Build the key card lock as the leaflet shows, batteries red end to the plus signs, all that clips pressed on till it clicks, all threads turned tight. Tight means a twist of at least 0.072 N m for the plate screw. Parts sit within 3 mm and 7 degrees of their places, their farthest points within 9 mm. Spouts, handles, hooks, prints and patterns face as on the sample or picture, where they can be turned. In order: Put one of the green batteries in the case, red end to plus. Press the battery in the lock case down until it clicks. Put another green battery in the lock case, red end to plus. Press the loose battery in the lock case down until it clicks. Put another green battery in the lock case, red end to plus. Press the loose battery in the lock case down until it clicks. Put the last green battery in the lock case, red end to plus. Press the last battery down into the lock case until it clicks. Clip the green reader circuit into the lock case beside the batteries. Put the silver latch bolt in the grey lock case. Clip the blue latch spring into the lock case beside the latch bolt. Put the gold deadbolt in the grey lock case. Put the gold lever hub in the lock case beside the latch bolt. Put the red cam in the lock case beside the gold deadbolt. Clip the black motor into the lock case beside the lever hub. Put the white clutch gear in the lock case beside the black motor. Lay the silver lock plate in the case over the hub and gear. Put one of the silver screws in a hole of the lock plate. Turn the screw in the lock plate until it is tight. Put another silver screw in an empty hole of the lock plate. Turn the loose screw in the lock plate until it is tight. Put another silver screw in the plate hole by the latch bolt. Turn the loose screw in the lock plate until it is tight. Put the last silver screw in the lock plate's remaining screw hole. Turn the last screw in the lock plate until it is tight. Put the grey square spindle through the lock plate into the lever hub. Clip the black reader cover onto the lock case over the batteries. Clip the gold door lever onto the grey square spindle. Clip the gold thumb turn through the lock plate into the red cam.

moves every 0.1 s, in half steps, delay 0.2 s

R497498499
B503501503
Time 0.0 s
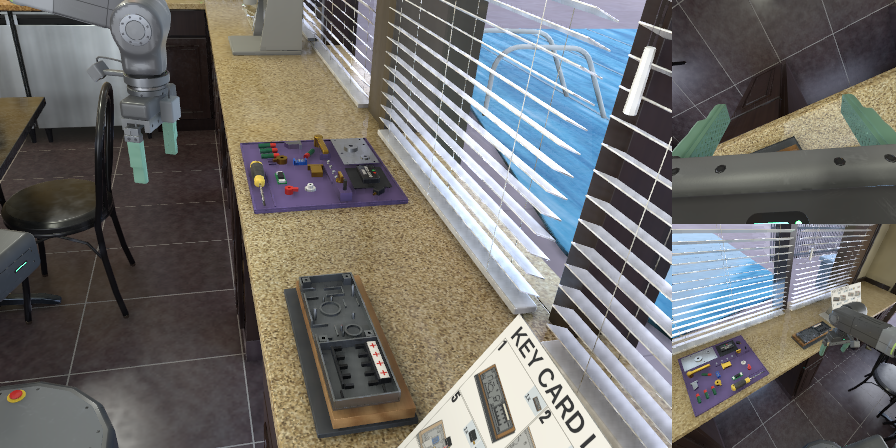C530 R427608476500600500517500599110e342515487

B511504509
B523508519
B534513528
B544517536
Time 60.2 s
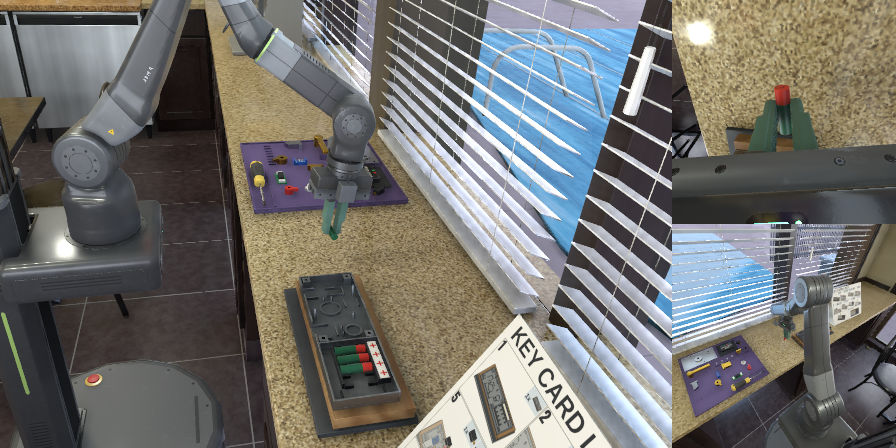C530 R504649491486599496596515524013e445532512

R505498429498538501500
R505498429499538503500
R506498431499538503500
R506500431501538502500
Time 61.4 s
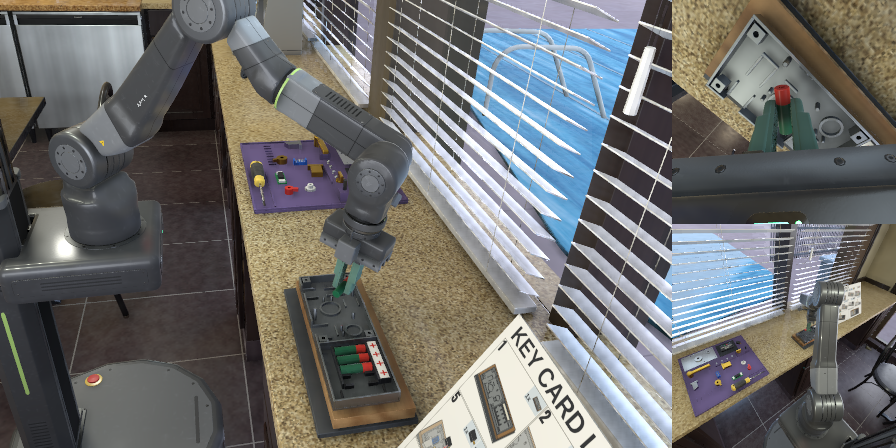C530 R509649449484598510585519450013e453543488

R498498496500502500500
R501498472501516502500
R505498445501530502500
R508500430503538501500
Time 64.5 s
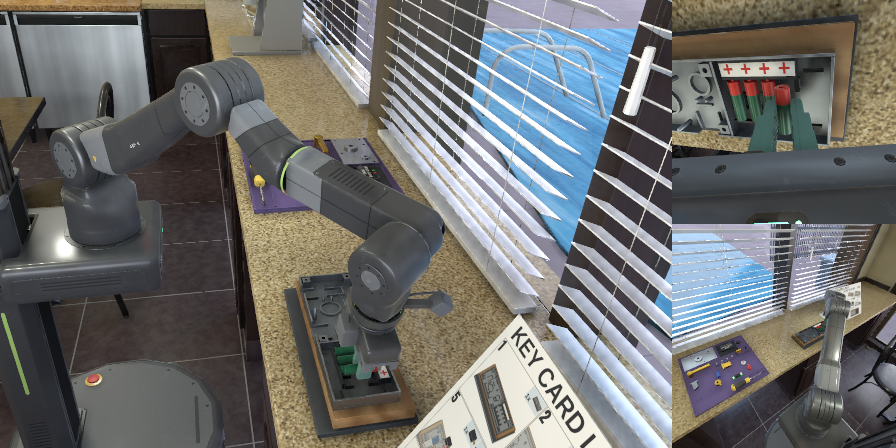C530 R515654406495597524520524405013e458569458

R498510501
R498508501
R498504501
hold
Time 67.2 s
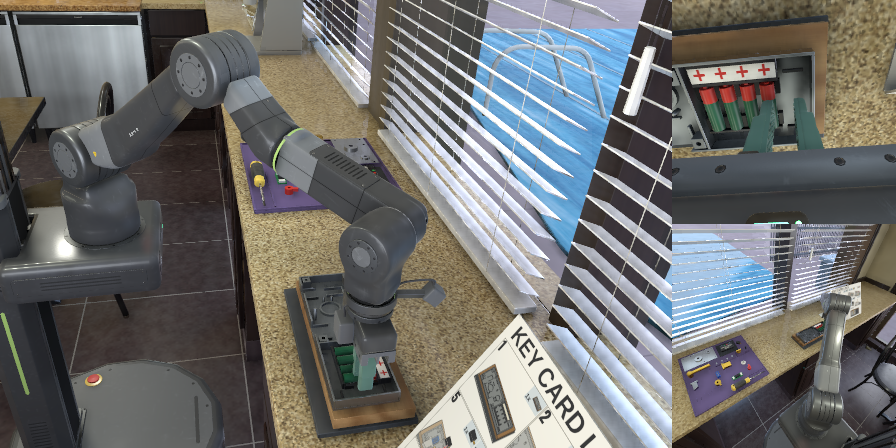C530 R515656402500600500521500402019e457561464

hold
hold
R497496504
R497478504
R499474503
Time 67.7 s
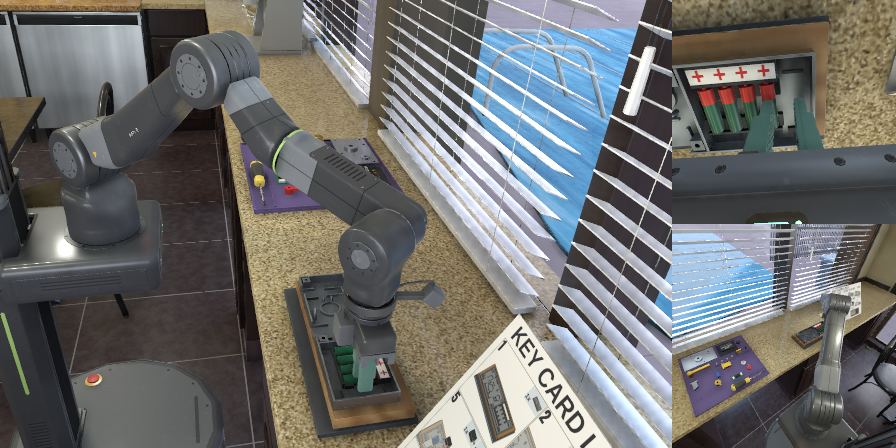C530 R515656402500600500521500402018e456561464

hold
hold
hold
R493490517500492500519
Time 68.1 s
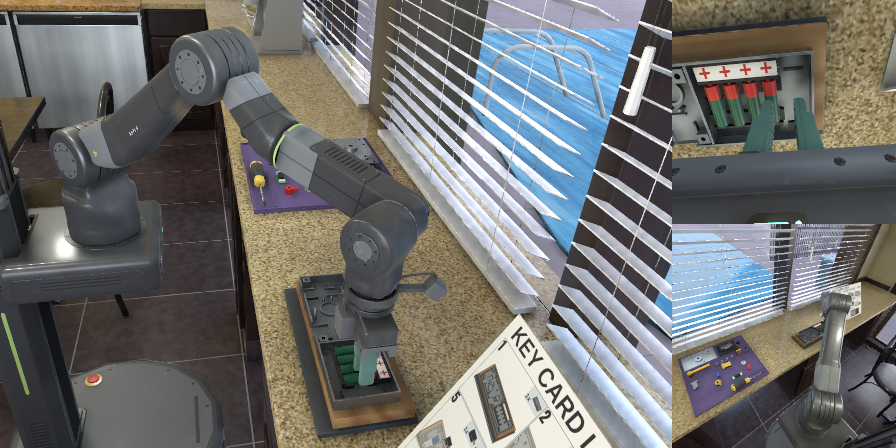C530 R515653402500600500521500402019e456560465

R488484538500482500500
R484484559499472498500
R481490571500466500500
R481494578500462500500
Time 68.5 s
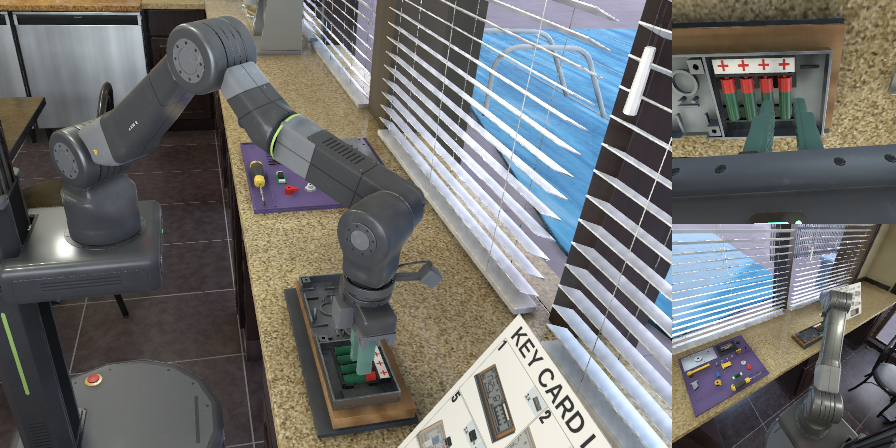C530 R513651409500600500532500405035e454553469

R481498578500462500500
R481498578500462500500
R481498578500464500500
R481498578502464499500
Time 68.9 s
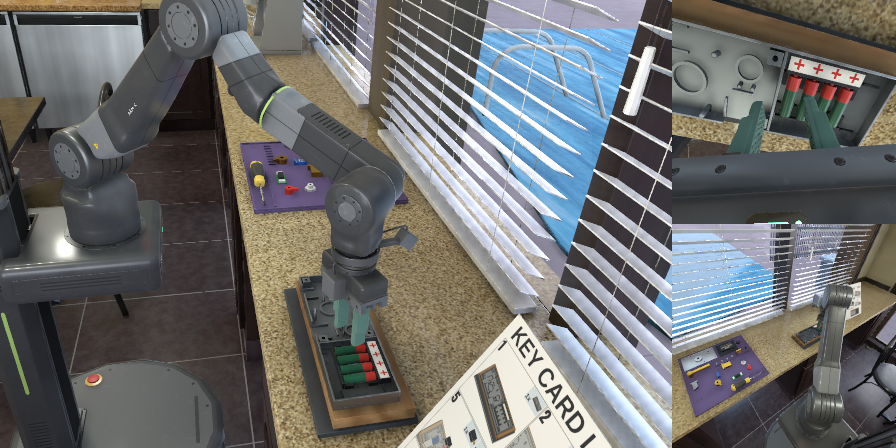C530 R510651426500600499558499418038e450544479

R479498579503462501500
R478498578501462502500
R481498578500462500500
R481498578500462500500
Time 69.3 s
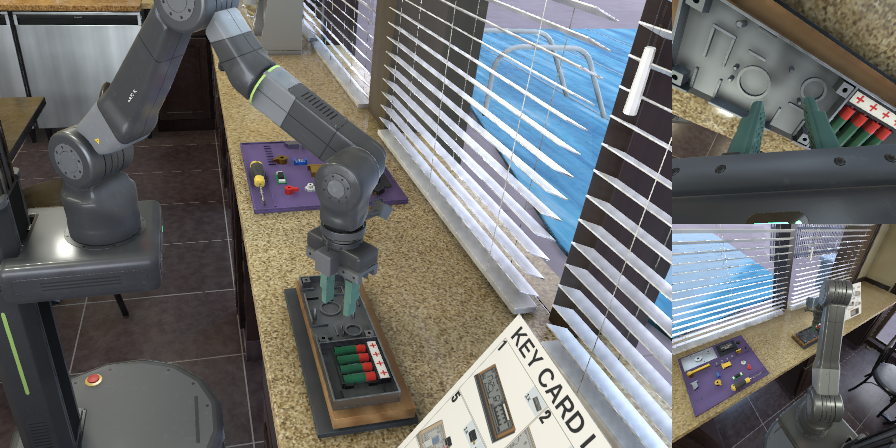C530 R505651443500600500578500438038e446537488

R481498578500464500500
R481498578500464500500
R481498578500464500500
R480498577502462499500
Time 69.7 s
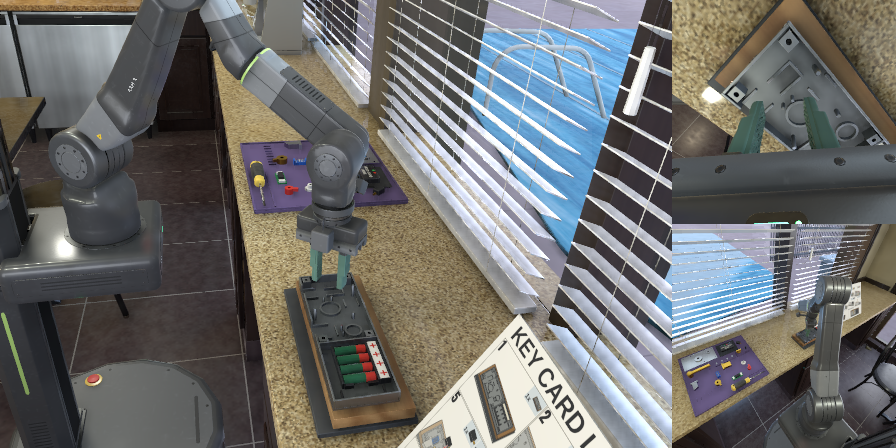C530 R502650459500600499592500462038e442532497

R480496577503462501500
R481498578500464500500
R480500581500464500500
R479498579500462500500
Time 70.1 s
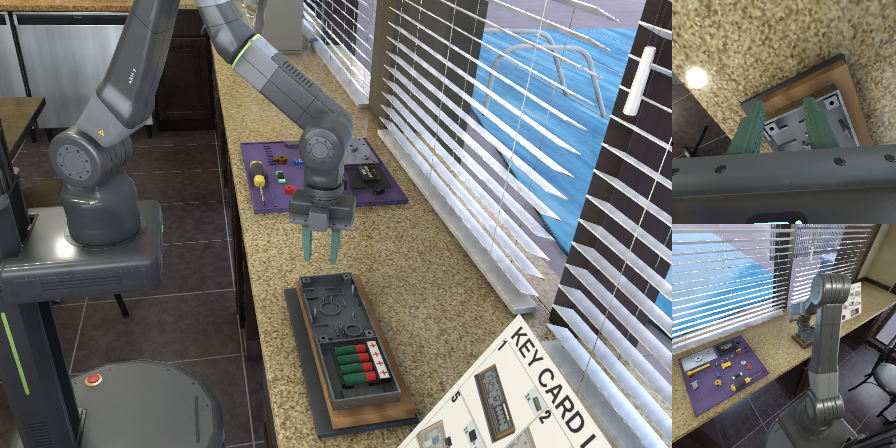C530 R498650474500600500599500486038e438528503

R480498577500462500500
R480498577500462500500
R481498578503462501500
R481498578503464501500
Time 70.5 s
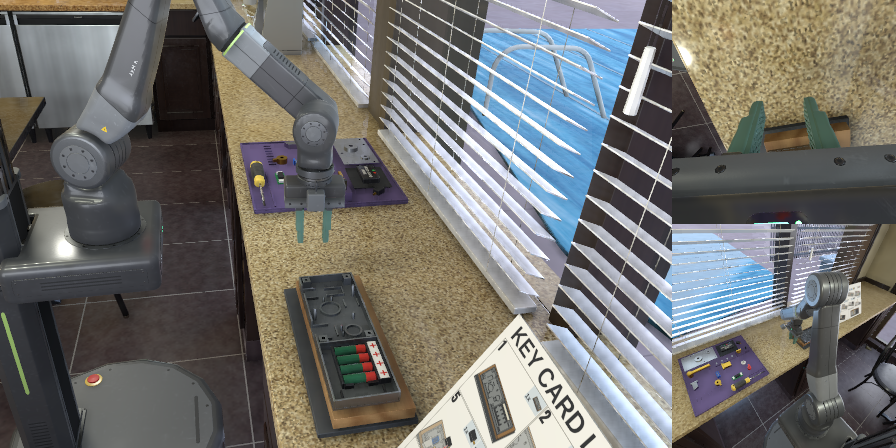C530 R494650491500600499599500514038e434525512

R481500576500464500500
R480500577500462500500
R481498578500462500500
R481498578500464500500
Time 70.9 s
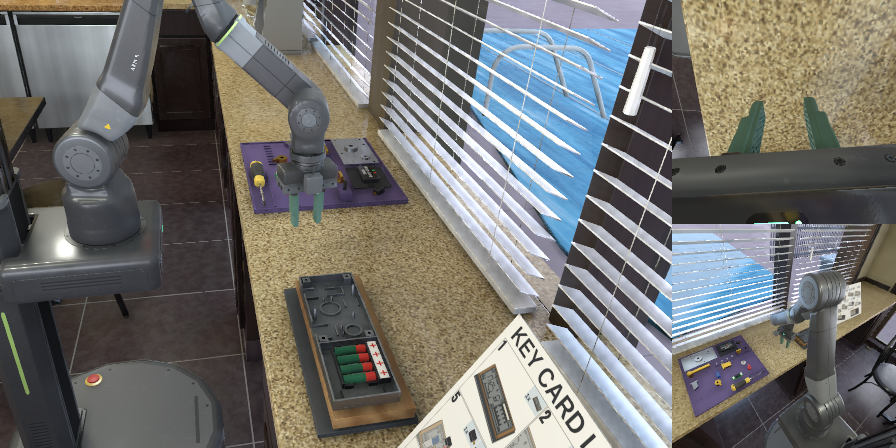C530 R490650510500600500590500544038e429522521

R481498576502464499500
R481500576503462501500
R480500577501462502500
R481498578500464500500
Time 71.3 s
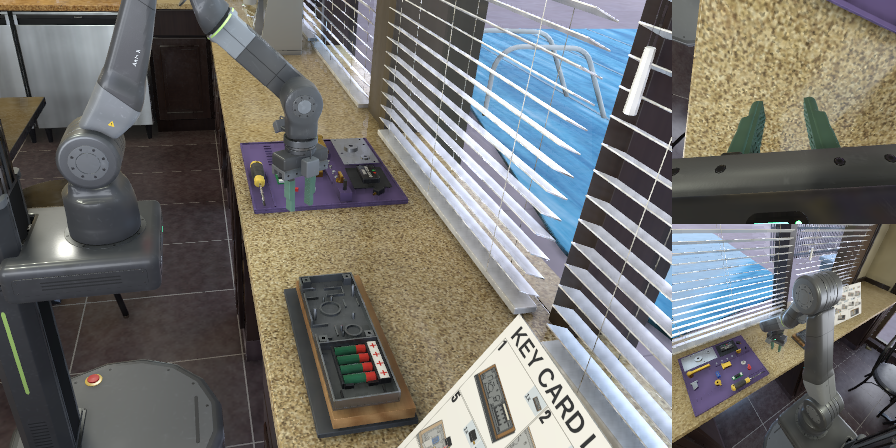C530 R486650526500600500574500568038e425521528

R482498577502464499500
R481498576502462499500
R481500576500462500500
R480500577501462502500
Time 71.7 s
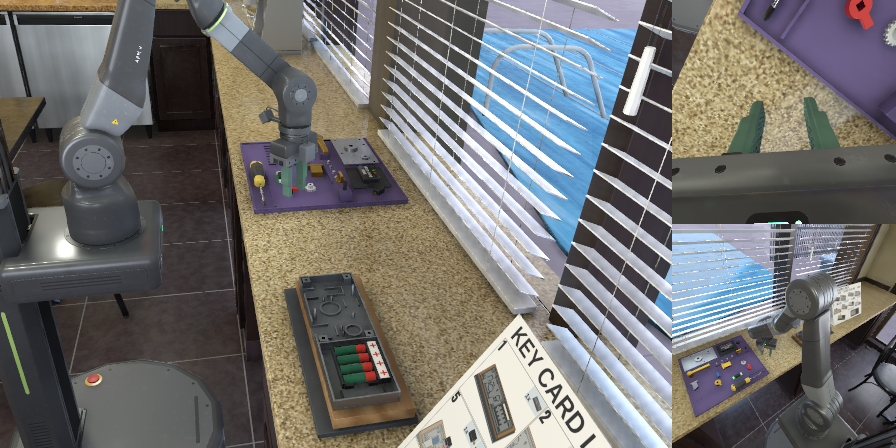C530 R482650541500600500555500583038e423521533

R480500577501464502500
R481498576502464499500
R481498576502462499500
R481500576500462500500
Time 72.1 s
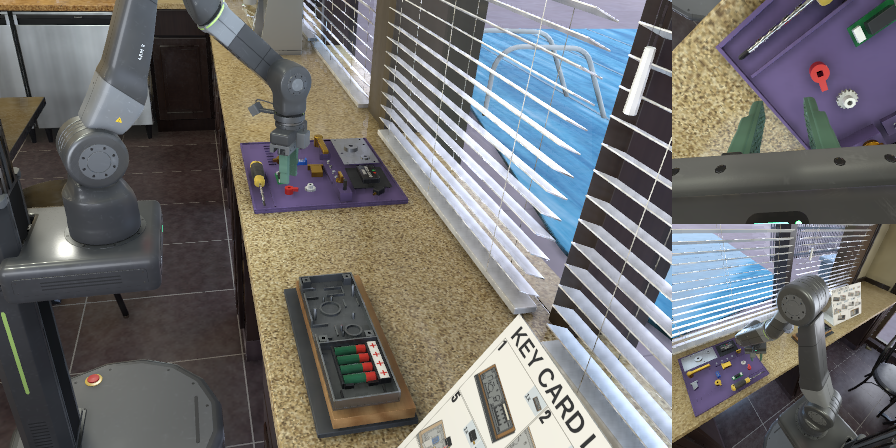C530 R478650560500600500526500596038e420522541

R481502576501464502500
R482504573503464501500
R482508568502464499500
R485514558500470500500
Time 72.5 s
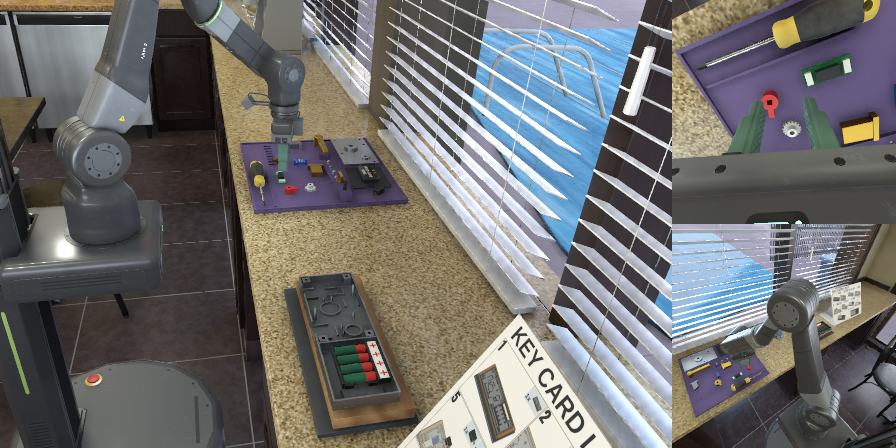C530 R474651576500600500498500600038e419523549

R489520542500478500500
R493522522502486499500
R497518506503492501500
R500510500501496502500
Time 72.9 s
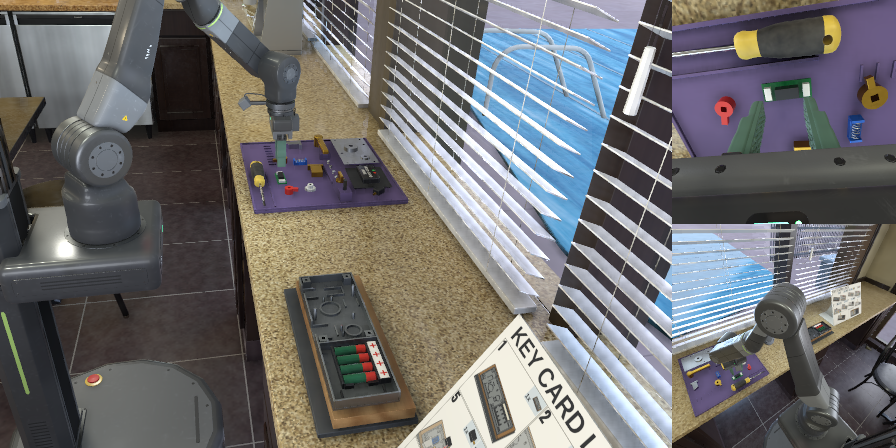C530 R471655586500600500481500598038e419526555

R499502498
hold
hold
hold
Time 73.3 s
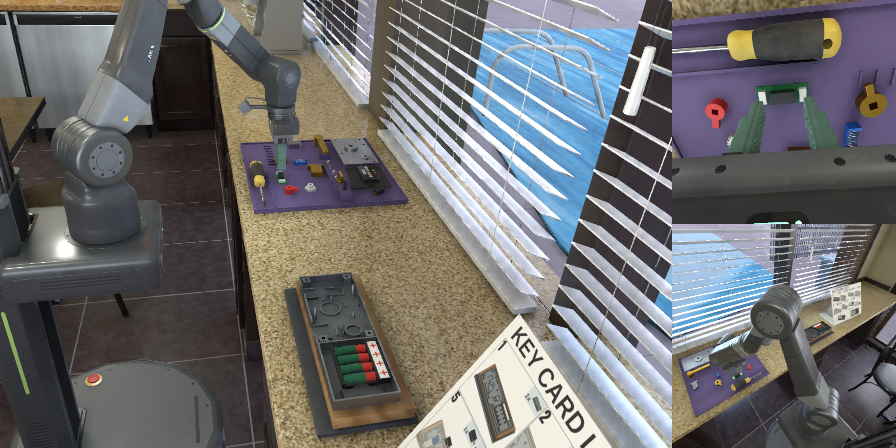C530 R471656586500600500479500598038e420527556

hold
R500500496
hold
R500500496
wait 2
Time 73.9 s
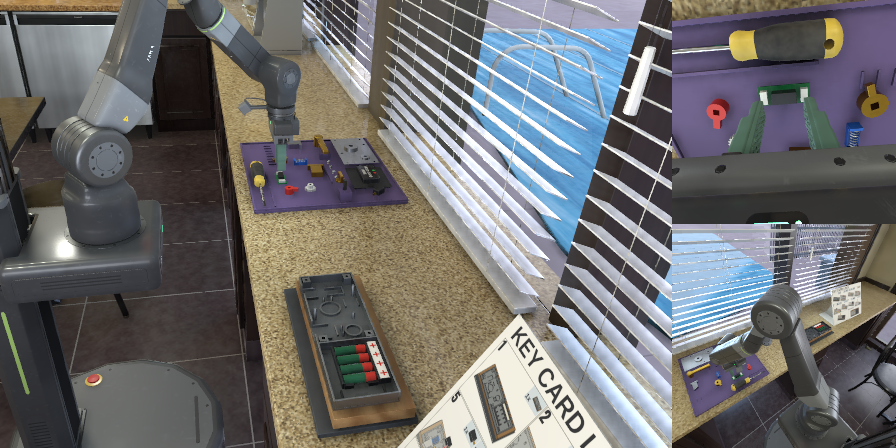C530 R472657586500600500479500598038e421527556

R499498498
R499502498
R500512500
R500522500
R500526500
